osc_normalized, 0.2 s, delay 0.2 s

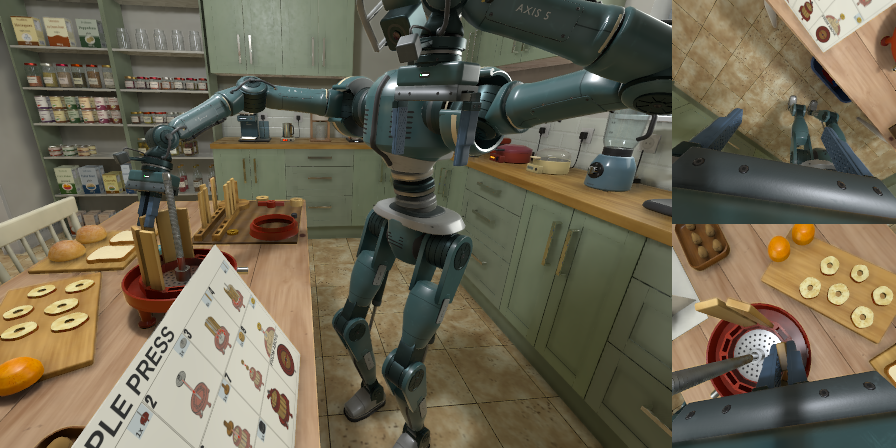R 677 -222 210, 36 28 -89, 62 -78 0, 10. L 329 307 420, 0 0 -100, 0 -100 0, 110. Base. Camera 743 633 490, -56 -75 -35, -81 59 2

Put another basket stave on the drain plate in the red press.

[0.000, 0.000, 0.022, 0.000, 0.000, 0.000, 0.59, 0.000, 0.000, 0.000, 0.000, 0.000, 0.000, -1.00, 0.000, 0.000, 0.000]
